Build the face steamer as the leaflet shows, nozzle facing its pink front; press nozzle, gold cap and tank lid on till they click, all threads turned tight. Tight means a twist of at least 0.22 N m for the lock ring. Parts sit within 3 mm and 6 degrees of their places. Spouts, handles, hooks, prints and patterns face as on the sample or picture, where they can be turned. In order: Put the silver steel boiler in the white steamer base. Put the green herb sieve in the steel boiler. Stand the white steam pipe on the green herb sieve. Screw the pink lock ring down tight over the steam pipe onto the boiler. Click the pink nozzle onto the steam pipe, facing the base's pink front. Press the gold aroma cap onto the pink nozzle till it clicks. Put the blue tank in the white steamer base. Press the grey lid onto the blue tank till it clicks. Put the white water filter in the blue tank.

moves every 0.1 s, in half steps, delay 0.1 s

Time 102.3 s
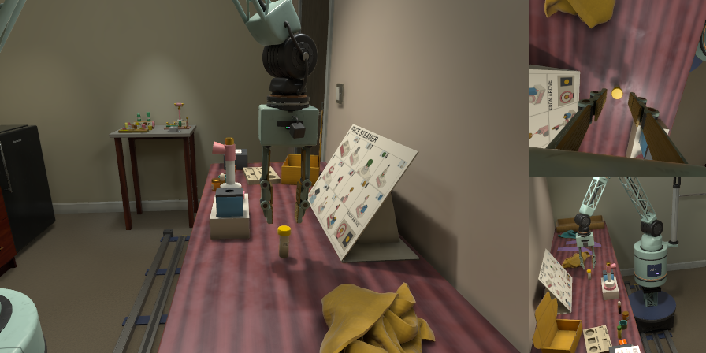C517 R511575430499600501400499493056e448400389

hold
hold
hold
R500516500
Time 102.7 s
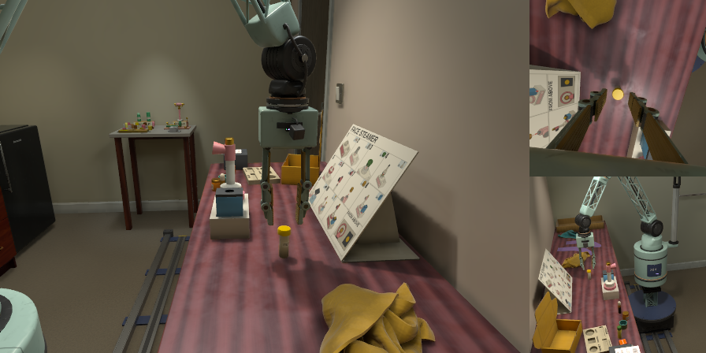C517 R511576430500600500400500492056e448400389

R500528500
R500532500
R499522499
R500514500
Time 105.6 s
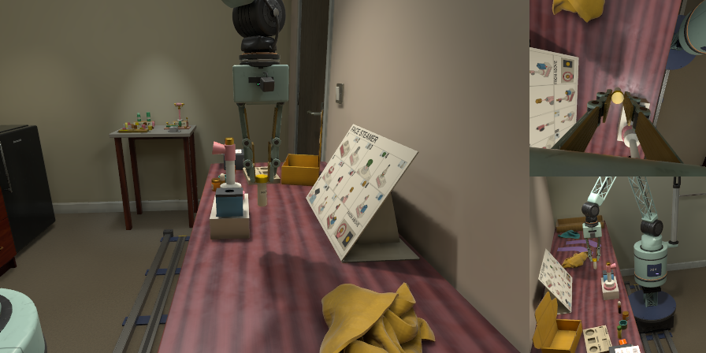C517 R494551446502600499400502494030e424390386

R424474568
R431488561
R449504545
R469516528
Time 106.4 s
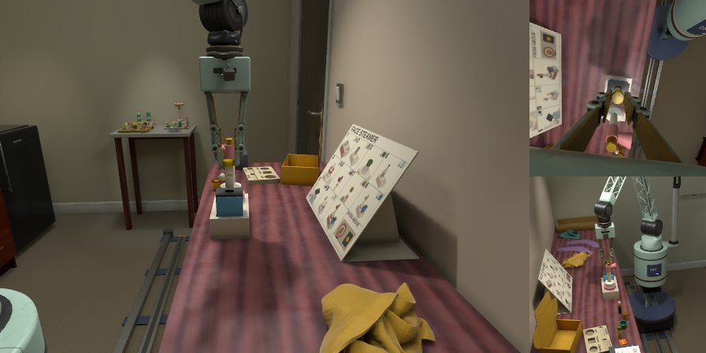C517 R476549462500600500400500494030e418390391

hold
R501506501
R501514501
R501520501
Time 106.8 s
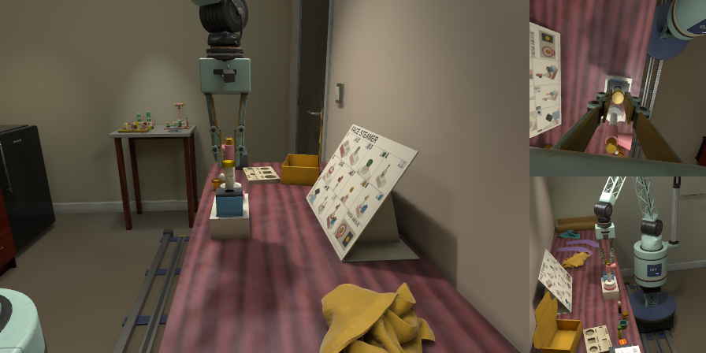C517 R476550462500600500400500494030e418390391

R500522500
R500530500
R500540500
R500544500
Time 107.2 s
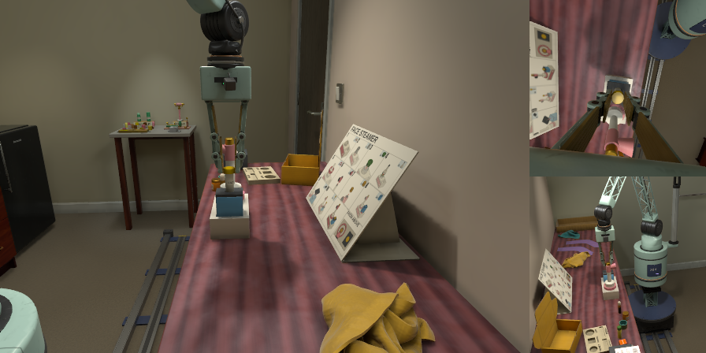C517 R476556462500600500400500493030e422392395

R500542500
R500532500
R500524500
R500516500
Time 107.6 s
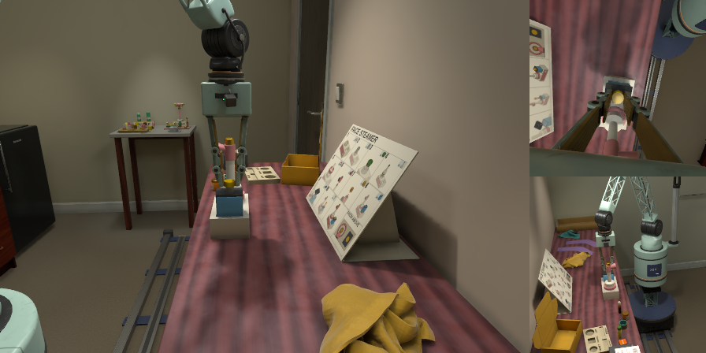C517 R476564462500600500400500494030e424394399

R500512500
R499506499
R500504500
R500502500
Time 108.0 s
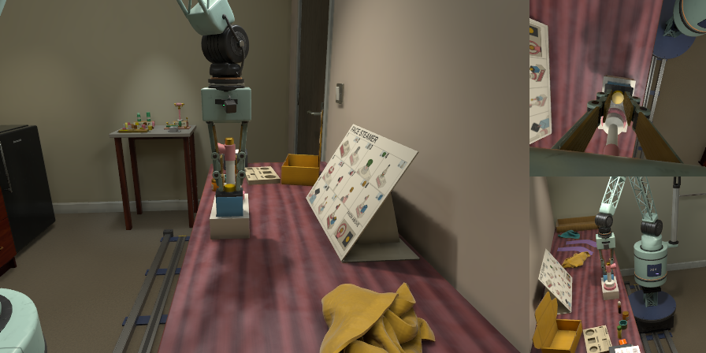C517 R476567462500600500400500494030e426395400

hold
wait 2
R500500500500500500532
hold
hold
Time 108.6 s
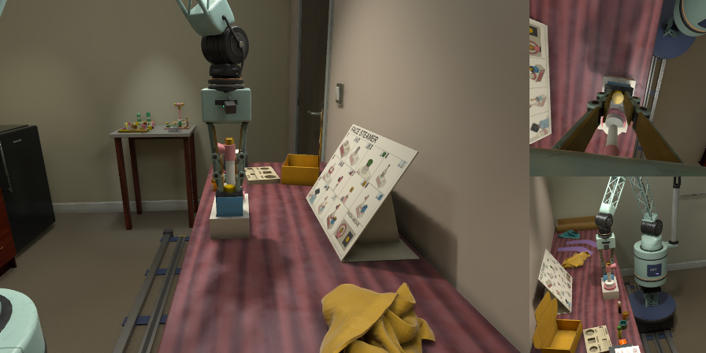C517 R476567462500600500400500494030e426395400

hold
hold
hold
R500490500
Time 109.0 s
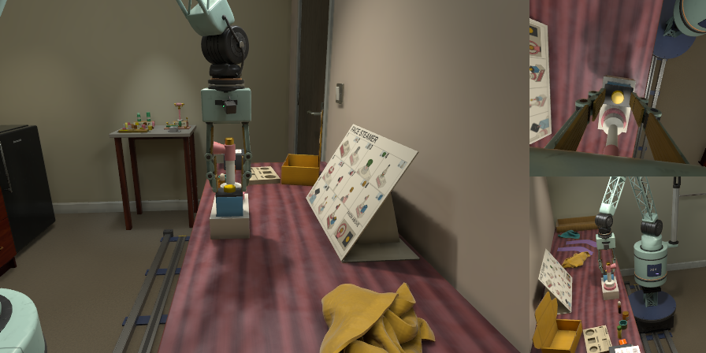C517 R476567462500600500400500494062e426395400

R500474500
R500450497
R500430494
R500416486
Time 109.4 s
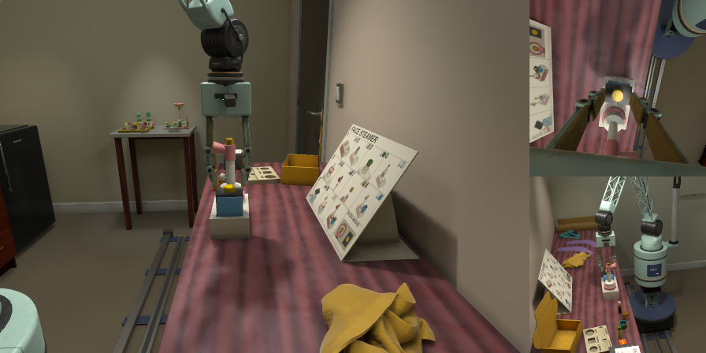C517 R476562462500600500400500493062e423393397

R501412473
R503418460
R503430455
R504446459
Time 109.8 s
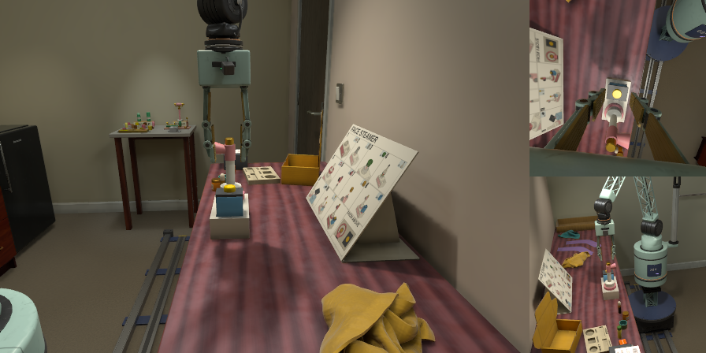C517 R476544457501600501400501493062e415388385

R504462467
R503478480
R500492492
hold
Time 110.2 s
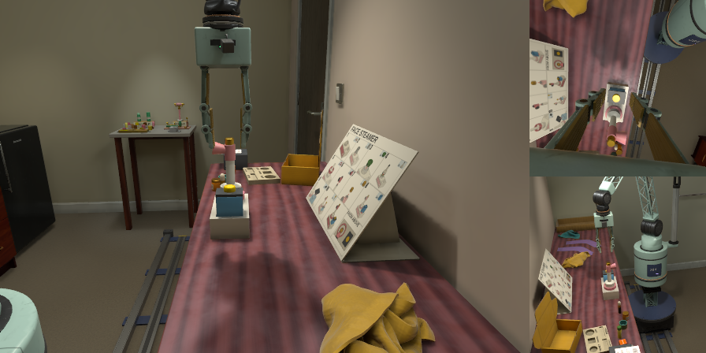C517 R477535450500600501400500494062e410385377

hold
hold
hold
hold
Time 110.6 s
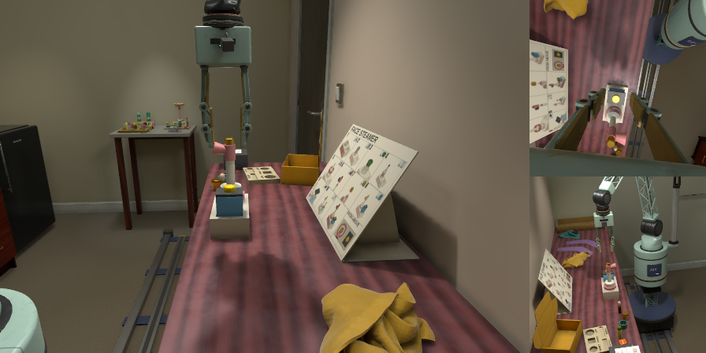C517 R477534450500600500400500493062e410385377

hold
hold
hold
hold
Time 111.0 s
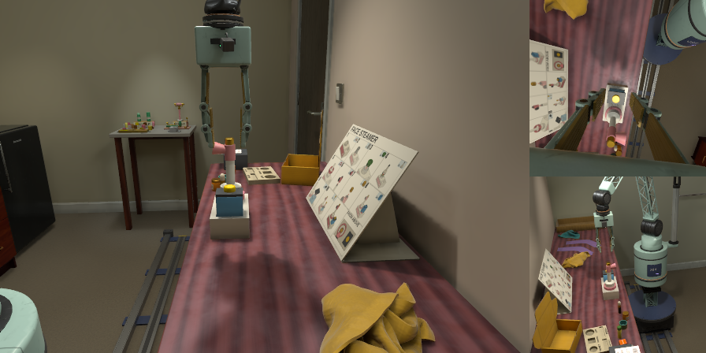C517 R477534450500600500400500493062e410385377

hold
hold
hold
hold
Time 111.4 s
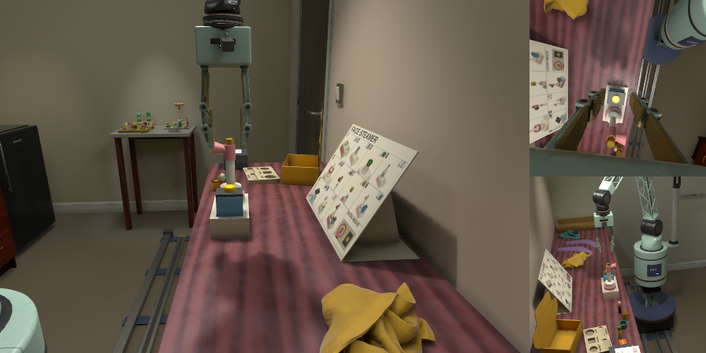C517 R477534450500600500400500493062e410385377

done
